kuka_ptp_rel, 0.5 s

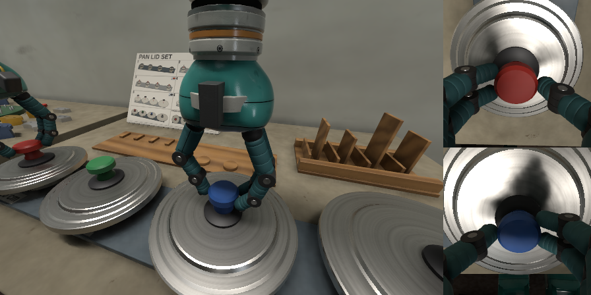R joints 145 9 -128 102 145 -33 160, 339 80 88, -1 1 -100, 6 -100 -1, 34, tips 0 -26 145, 12 25 146, -12 26 147. L joints 50 112 -61 115 -80 62 -161, 328 488 89, 0 0 -100, -100 0 0, 34, tips 0 26 145, 12 -25 146, -12 -25 147. Torso joints 467. Base. Head 19 29. Camera 193 30 234, 83 29 -48, 33 -94 0

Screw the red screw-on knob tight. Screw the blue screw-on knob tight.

R: PTP_REL {A1 -7.96, A2 5.96, A3 8.83, A4 0.40, A5 -18.16, A6 -8.41, A7 -43.99}
R: GRIP(42.4)
R: SET_thumb({thumb_x 0.0, thumb_y -4.1, thumb_z 0.2})
R: SET_index({index_x 0.0, index_y 3.9, index_z 0.1})
R: SET_middle({middle_x 0.0, middle_y 2.9, middle_z 0.0})
L: PTP_REL {A1 -1.53, A2 0.54, A3 1.47, A4 0.12, A5 0.74, A6 -0.71, A7 57.29}
L: GRIP(41.7)
L: SET_thumb({thumb_x 0.0, thumb_y 2.6, thumb_z 0.1})
L: SET_index({index_x 0.0, index_y -3.9, index_z 0.2})
L: SET_middle({middle_x 0.0, middle_y -3.8, middle_z 0.2})
SET_torso({t1 -0.9})
